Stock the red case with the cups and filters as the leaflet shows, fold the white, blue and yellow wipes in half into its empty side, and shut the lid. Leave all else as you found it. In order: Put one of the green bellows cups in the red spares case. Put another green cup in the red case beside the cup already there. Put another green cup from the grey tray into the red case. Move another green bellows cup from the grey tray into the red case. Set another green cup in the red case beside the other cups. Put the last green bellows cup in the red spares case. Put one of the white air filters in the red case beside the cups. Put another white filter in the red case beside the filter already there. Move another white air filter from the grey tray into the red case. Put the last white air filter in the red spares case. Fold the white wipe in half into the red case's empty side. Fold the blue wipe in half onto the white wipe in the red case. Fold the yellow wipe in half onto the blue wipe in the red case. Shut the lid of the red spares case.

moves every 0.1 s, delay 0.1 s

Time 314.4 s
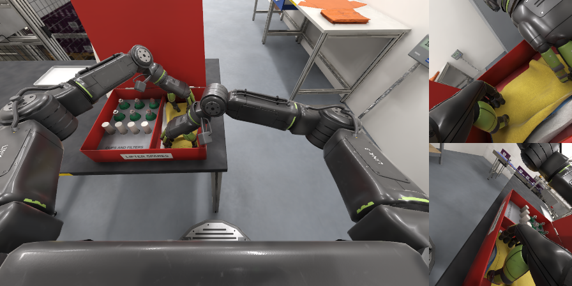C555 R470611322495600500400495500070t514503624i521588625m504588625r488584621l473585609e571572310 L466610368500600500400500500022t515472625i521434626m504434625r488434622l472432610e409559305 E500555

L498499502
L498500502i499501499
L498500501i499502499
L498499501
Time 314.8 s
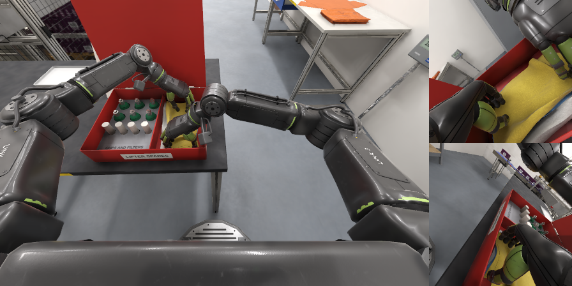C555 R470611322495600500400495500070t514503624i521588625m504588625r488583621l473584609e571572310 L466611369500600500400500500022t515472625i521434626m504434625r488434622l472432610e409559306 E500555

L499499500
Rm500499500 Lm499501501
hold
Li501500500
hold
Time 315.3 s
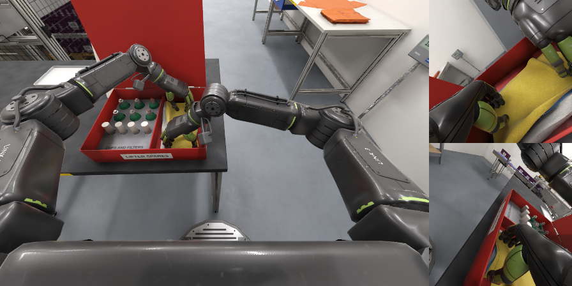C555 R470611322495600500400495500070t514503624i521588625m504588625r488583621l473584609e571572310 L465611369500600500400500500021t515471625i521436625m504435626r488434622l472432610e409559306 E500555

Rr500501500l499501500 Li501499500m501500500
Rt501498500i500503500m500503500r500506501l499505499
Rt501496500i500506500m500506500r500511501l500508499 L501500499
Rt501495500i500506500m500507500r500511500l500508498
Rt501495500i500505500m500506500l501505499
R501500499i500503500l500503499 Lm500499500
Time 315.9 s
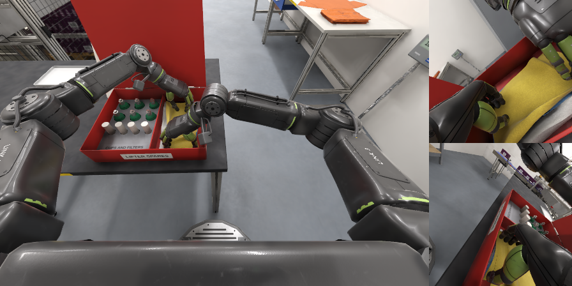C555 R470611322495600500400495500077t515501624i521593625m504593625r488593622l472593608e571572310 L465611369500600500400500500021t515471625i521435625m504435626r488434622l472432610e409559306 E500555

Rt501497500i500503500m500503500 Li499499501
hold
Ri500501500 Lm499499500
Rm501500500l500501500
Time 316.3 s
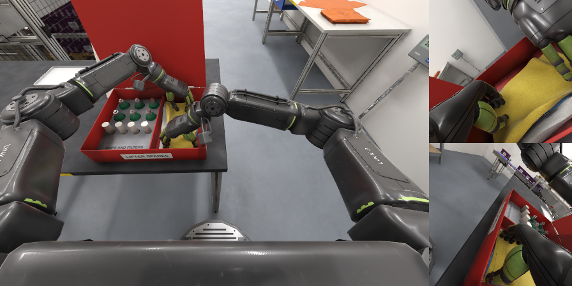C555 R470611322495600500400495500083t515498625i521596625m504597625r488595622l472596607e571572310 L465611369500600500400500500022t515471625i521435626m504435625r488434622l472432610e410559306 E500555

Rt500499500r500497500l500498501 Li500499500
R501499499t500505500i500497500m500498500r500496500l500497501
Rt500508501i500495501m500497500r500496500
Rl500498501
Ri500497500m500497500r500497500l500498501
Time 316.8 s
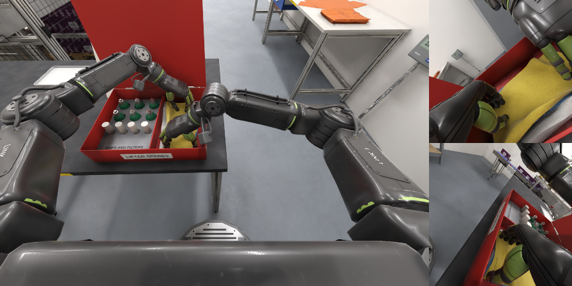C555 R470611322495600500400495500076t515503625i521593626m504595625r488591622l472593608e571571310 L465611369500600500400500500022t515471625i521435625m504434625r488434622l472432610e410559306 E500555

Rt500501500i500499500m500499500 Lm501500500
Rt500498499
Ri500501500 Li501498500
R501497499500500501500r500499500l500499500 Lt501501500
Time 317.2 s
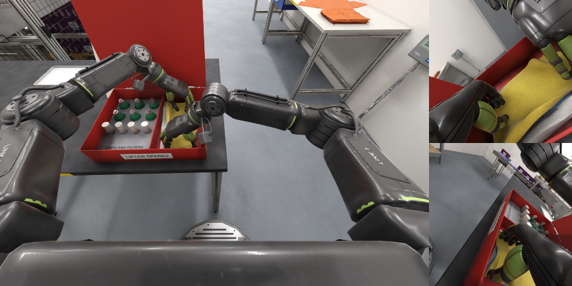C555 R470611322495600500400495501074t515504625i521592626m504594625r488589622l472591609e571572310 L465611369500600500400500500022t515471625i521435625m504434625r488434622l472432610e410559306 E500555

R501495499500500502500m500499500r500498500l500498500 Lm499500500
R501493499500500503500i500499500
R501492500500500503500
R501492502500500505500t500497500i500501500m500501500r500505500l500503499
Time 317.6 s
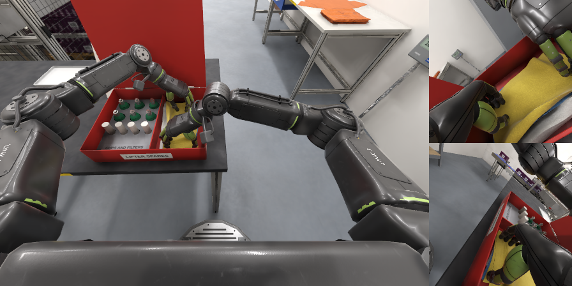C555 R470609322492600500400492500075t515503624i521592626m504593625r488587622l473589609e572572310 L465611369500600500400500500022t515472625i521434625m504435625r488434622l472432610e410559306 E500555

R501494504500500506500t500496500i500504500m500502500r500509500l500506499 Lt500500499i500499500
R502497506500500505500
R501497508500500505500r500504500
R501498508500500504500m500501500l500502499 Lt500499500r500505500l500505500
